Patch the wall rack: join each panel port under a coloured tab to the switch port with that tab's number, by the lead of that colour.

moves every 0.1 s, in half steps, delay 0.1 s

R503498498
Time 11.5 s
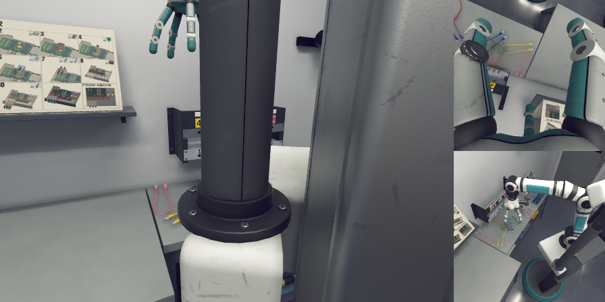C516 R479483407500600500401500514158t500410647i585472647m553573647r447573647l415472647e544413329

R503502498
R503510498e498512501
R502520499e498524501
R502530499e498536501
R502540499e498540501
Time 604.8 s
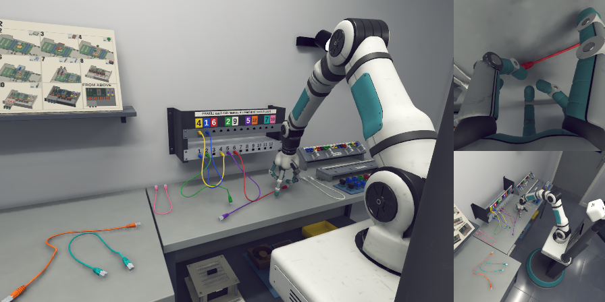C516 R565604492500596527430481569022t500481633i596469641m511515633r489516633l446482655e576479396

Ri480506508l520507497
Ri480506507l520506495
Ri480506506l520506494
Ri480507504l519506493
Ri480507503l518506491
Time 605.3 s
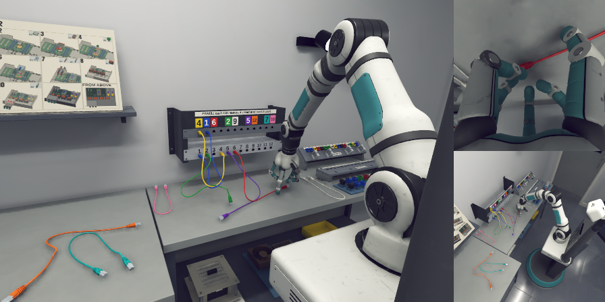C516 R565604492500596527430481569022t500481633i574476650m511515633r489516633l476492650e576479396

Ri479507501l518506490
Ri479507500l517505489
Ri480507498l516505488
Ri480506497l515505487
Ri480506495l514505486
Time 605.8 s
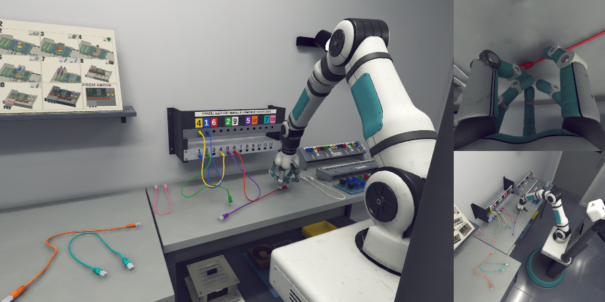C516 R565604492500596527430481569022t500481633i543486652m511515633r489516633l502500636e576479396

Ri481506494l513504485
Ri482506493l510504487
Ri482506491l506502489
Ri483506490l503501492
Ri484505489l501501493
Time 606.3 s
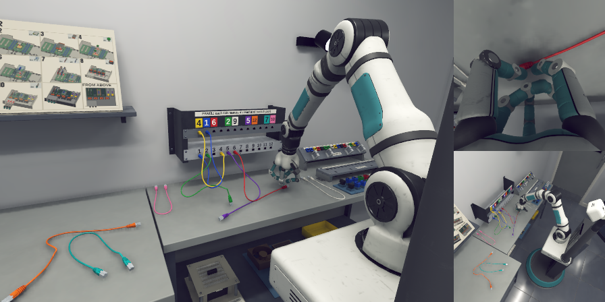C516 R565604492500596527430481569022t500481633i515495644m511516633r489516633l520506616e576479396

Ri485505488l501501493
Ri486505487l501500493
Ri487504486l500500493
Ri488504485l500500494
Ri489504485l499500494
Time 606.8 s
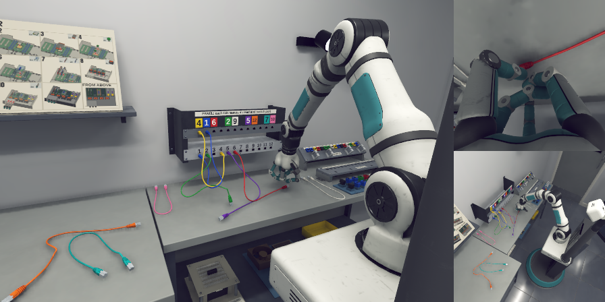C516 R565604492500596527430481569022t500481633i495502628m511516633r489516633l521507606e576479396

Ri490504485r500499500l499499494
Ri491503486l498499495
R504510499i493502488l498499497
R506524501500498500500i494502489l499499500
R505530504
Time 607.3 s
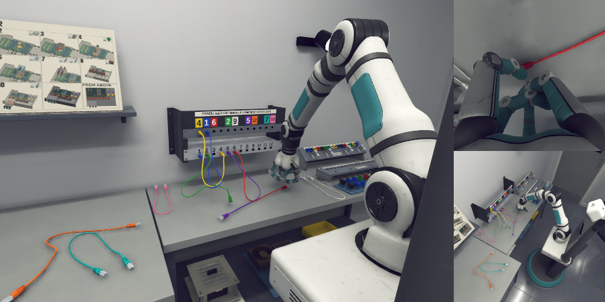C516 R565604492500596527430481569022t500481633i486504616m511516633r489515633l521507591e576480397

R503524508
R502518503
R501512502
R502510499
R502508499
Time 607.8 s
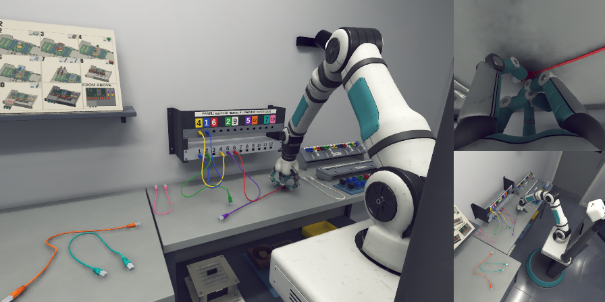C516 R566611493500596527429481568022t500481633i486505615m511516633r489515633l520507590e576483401

R502506499
R500504500
hold
R497498502
R493498504
